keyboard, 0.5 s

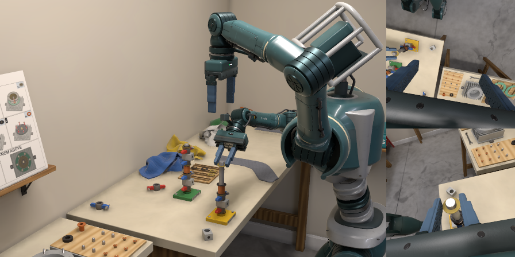R 97 572 1506, -37 58 -73, -89 0 45, 31. L 75 297 1229, 0 100 0, -46 0 -89, 110. Base. Camera 1605, 0 29 96, 100 0 0

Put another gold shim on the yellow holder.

R> a1 f54 x3
